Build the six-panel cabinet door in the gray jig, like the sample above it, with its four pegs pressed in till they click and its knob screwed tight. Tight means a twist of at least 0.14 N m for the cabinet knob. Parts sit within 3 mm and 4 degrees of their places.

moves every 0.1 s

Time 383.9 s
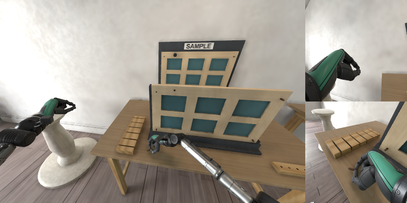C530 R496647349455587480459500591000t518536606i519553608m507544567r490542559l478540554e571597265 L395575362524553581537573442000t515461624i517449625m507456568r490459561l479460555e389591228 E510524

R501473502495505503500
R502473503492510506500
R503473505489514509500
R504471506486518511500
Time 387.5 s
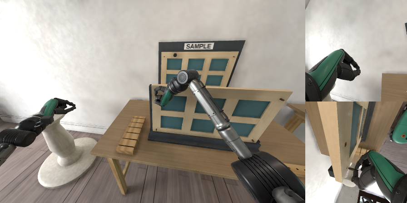C530 R503566373425517565517598494000t518536606i519553608m507544568r490542560l478540554e566577281 L395575362524553581537573442000t515461624i517449625m507456568r490459561l479460555e390591228 E510524

R500499501499499500500
R501499502497498500500
R501499503497498500500
R501499503
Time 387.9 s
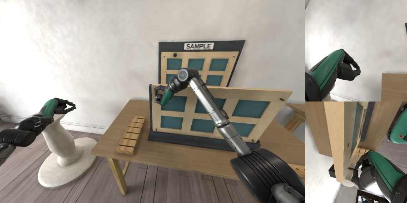C530 R503565374424519562517598491000t518536606i519553608m507544568r490542560l478540554e565575282 L395575362524553581537573442000t515461624i517449625m507456568r490459561l479460555e390591228 E510524

R501500503
R501499504
R501499504
R501500505
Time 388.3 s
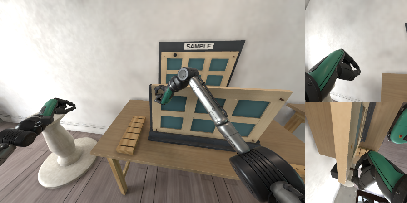C530 R503566376424519562517598491000t518536606i519553608m507544568r490542560l478540554e565574283 L395575362524553581537573442000t515461624i517449625m507456568r490459561l479460555e390591228 E510524

R501500505
R501499504
R500499503
hold
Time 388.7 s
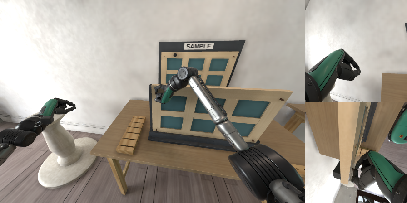C530 R503565378424519562517598491000t518536606i519553608m507544568r490542560l478540554e564572283 L395575362524553581537573442000t515461624i517449625m507456568r490459561l479460555e390591228 E510524

hold
hold
Rt500501500i500499499
Rt500501500i500499500
